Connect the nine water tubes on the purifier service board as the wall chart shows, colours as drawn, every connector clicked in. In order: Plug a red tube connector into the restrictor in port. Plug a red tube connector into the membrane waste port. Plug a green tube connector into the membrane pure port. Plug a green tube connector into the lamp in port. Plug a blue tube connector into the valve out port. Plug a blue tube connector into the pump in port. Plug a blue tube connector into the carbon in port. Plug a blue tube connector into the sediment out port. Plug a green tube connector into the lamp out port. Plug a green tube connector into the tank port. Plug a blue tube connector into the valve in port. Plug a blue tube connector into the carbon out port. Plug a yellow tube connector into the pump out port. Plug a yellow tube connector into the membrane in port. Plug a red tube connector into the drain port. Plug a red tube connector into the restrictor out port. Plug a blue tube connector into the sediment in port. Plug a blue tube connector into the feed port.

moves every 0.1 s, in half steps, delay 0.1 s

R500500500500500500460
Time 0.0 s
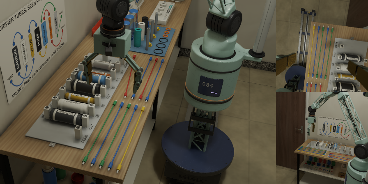C537 R485705525500600500404500527176e555557596

R502502506500506498460
R502508514498514492460
R502518530496526484460
R505528546496540476460
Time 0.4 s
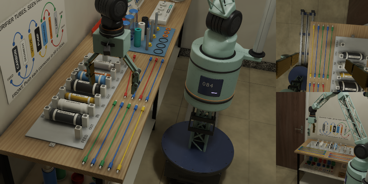C537 R485706527504600499406504534155e554557596

R509534554494550470460
R509536558492554468460
R507538560491556466460
R509538558493556466460
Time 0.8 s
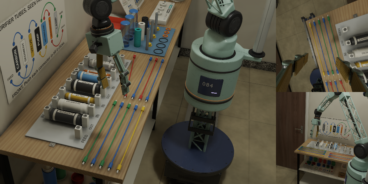C537 R487713539522597489428524566097e545559603

R509538558493554466460
R511538560493554466460
R509538560491556466463
R509536560491556466500
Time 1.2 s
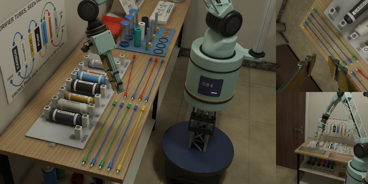C537 R489722552537588472470541586039e533563613

R509536560494554468500
R511536560494554468500
R511534560494554468500
R511534562494554468500
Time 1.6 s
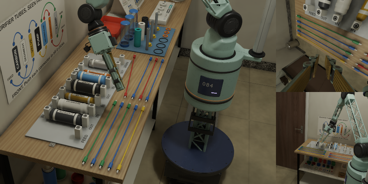C537 R491730565541576450518547586024e521567626

R511534560494554468500
R511534560496554468500
R513534562495554466500
R513532562494554468500
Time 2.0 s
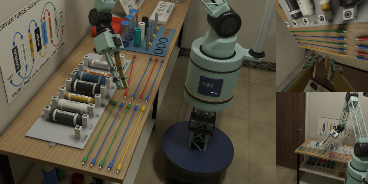C537 R493737578532564430563541566024e511572642

R513532564494554468500
R513532562496554468500
R513534560496554468500
R513534560496554468500
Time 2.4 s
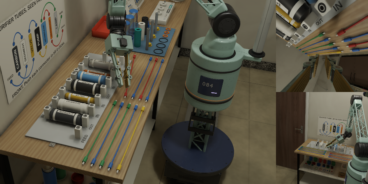C537 R496744592513554417592524530024e501580659

R513538558496550470500
R513542552498544474500
R509538538498532480500
R506528524500518488500
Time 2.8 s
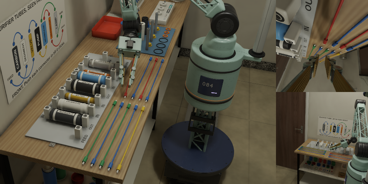C537 R499753604492550414600504494024e493592677

R504516510502508494500
R502506502
hold
hold
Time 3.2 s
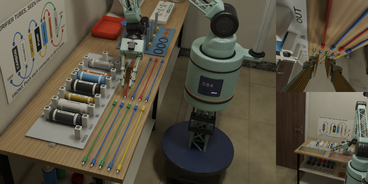C537 R499756606489550414599500487024e489597681

R500502500
R498516498
R498530498500498500500
R496544496
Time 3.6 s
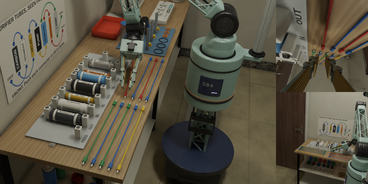C537 R499758606489550414599500488024e489598681

R496550498
R498540498
R500524500500500500500
hold
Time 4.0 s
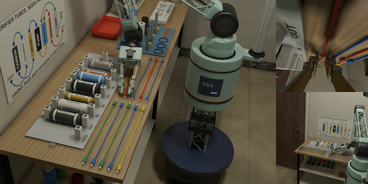C537 R498767605490549414599500489024e482609682

hold
R500506500502500500490
R500506500502500500490
R500506500502500500490
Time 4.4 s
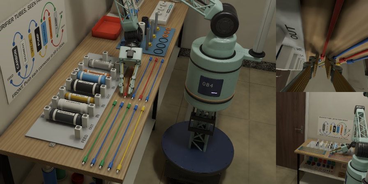C537 R498767605490549413599500489024e481610682

R500506500504500500490
R500506500502500500493
R500506500502500500493
R500506500502500498493
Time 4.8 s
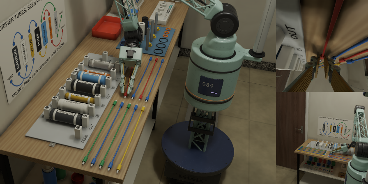C537 R498767605490549413599500489014e481610682

hold
R500502500
R500492500
R500474500
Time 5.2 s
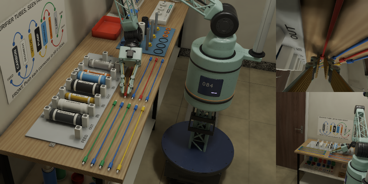C537 R498767605491550414599500489013e481610682

R500454500
R500444500
R500442500
R500450500
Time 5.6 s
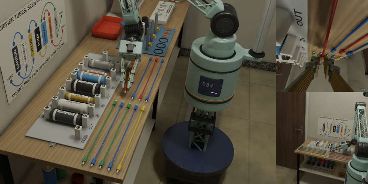C537 R498757605490551414599500489013e488599680

R500466500
R498482500
R498492500
hold
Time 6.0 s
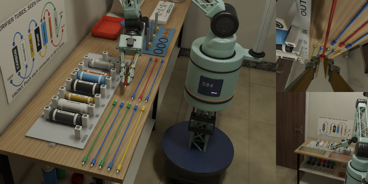C537 R498750605491551414599500489013e494590679

hold
R500490488504502500500
R498478474508502500500
R495464458514502498500
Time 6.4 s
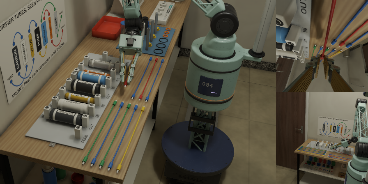C537 R498749604490551415599499488013e495589678

R493452446518502496500
R493444436522502496500
R491442436524504496500
R489442436522504496500
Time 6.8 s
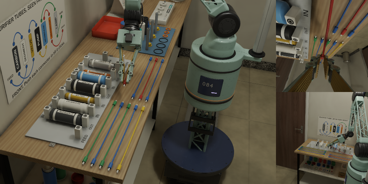C537 R497738591492563423599497487013e511570660

R487440432522504496500
R483440432522504496500
R483440436522504496500
R479442444520504496500
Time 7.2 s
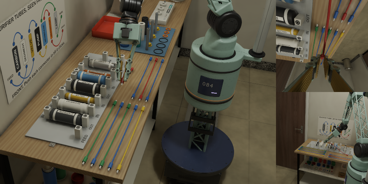C537 R494726577493576435599495484013e537552643

R477448452518504498500
R473452460514504498500
R468454470514502498500
R460456483514502496500
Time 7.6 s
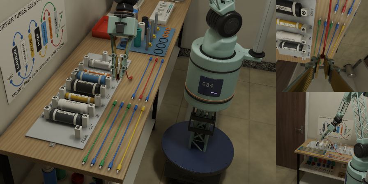C537 R489714567494584447598495481013e553545636

R450462501516504496500
R446470519520504496500
R443482539522504496500
R441494555524504496500
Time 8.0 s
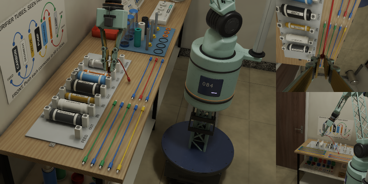C537 R478706569497591459598494479013e556544634

R443504567528504494500
R447512573530506494500
R447520579532506496500
R451524583532504496500
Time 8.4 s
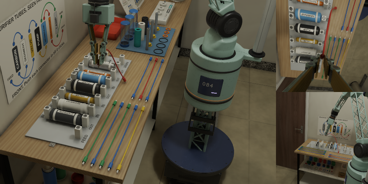C537 R465707583501597476597493475013e549547634

R453528583534504493500
R455532583534504493500
R457536581534504493500
R461538581534504493500
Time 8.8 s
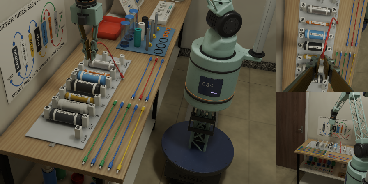C537 R454713601506600498595494471013e538553633

R461542581534504493500
R463546583534504493500
R463548581534502493500
R465550581534502493500
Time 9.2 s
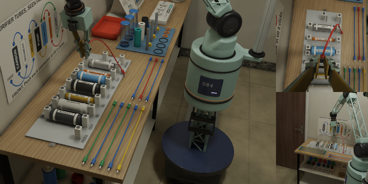C537 R445721619512597519594495466013e524563631

R467556579534502495500
R469560576530502496500
R475560568522500498500
R481558558516500498500
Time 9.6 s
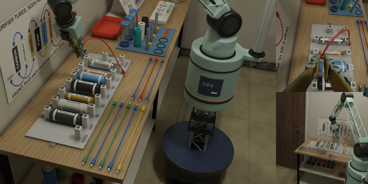C537 R438733636518591538593498463013e510577628

R489552542
R492544528
R498528518
R500518510
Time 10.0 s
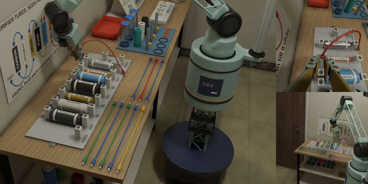C537 R434743644518588543593499463013e501585629

R502508504
hold
hold
hold
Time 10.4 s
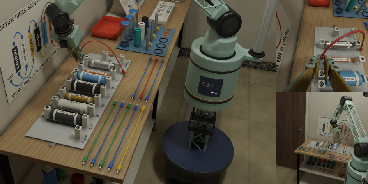C537 R434744645518589543593499463013e500586630

R502502500502500498500
hold
R500500500
hold
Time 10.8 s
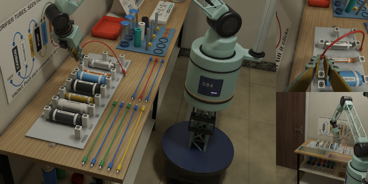C537 R435744645518588544593499463013e500587630

hold
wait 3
R500500502504500500500
R500502504506500502500
R500504502
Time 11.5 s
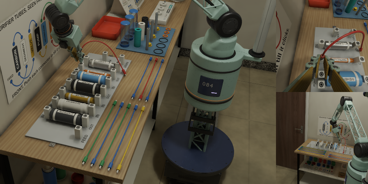C537 R435744645518588544593499463013e500587629

R502506502
R502510500
R500514500
R498516500
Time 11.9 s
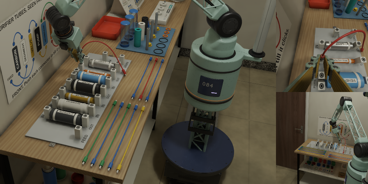C537 R435746646518587546593501463013e499588628

R500516500
R500518500
R500520500
R500520500
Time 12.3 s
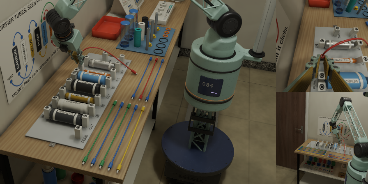C537 R435749646518587546593501463013e498590628

R500522500
hold
hold
R500506500
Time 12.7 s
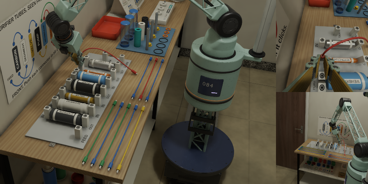C537 R435750646518586547593501463013e497591627

R500496500
hold
hold
hold
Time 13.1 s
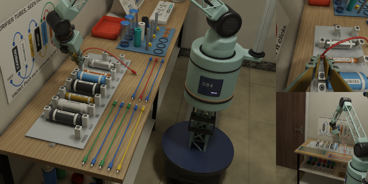C537 R435750646517587546593501463013e498590628

hold
hold
R500496498500500500514
R500496498500500500510
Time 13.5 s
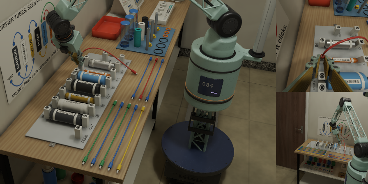C537 R435750646518587546593501463013e497590628

hold
hold
R498498498
R496492490
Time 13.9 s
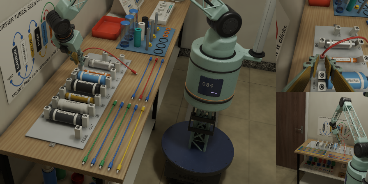C537 R435750645517587546593501463024e498590628

R496482478498496496500
R499474466496490492500
R513470464490480486500
R536472469484468478500
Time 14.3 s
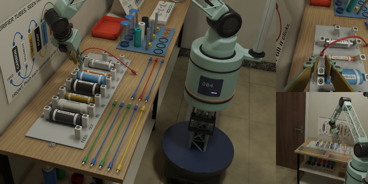C537 R434746641518587545594498466024e499589626

R554478479478460472500
R566482487474456468500
R572486495474454468500
R574486503472454470500
